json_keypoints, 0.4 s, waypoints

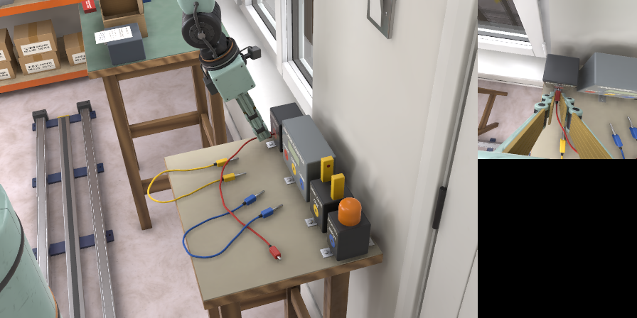R 457 -642 858, 0 -34 -94, -100 -1 0, 13. Camera -681 -359 1758, 75 -15 -65, -25 -97 -7
{"arm": {"points": [456.6, -601.7, 970.9, 473.3, -642.1, 857.9, 440.5, -642.5, 858.0]}}

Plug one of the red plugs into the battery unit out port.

{"arm": {"points": [457.4, -617.1, 971.1, 467.8, -657.9, 858.2, 447.8, -658.2, 858.3]}}
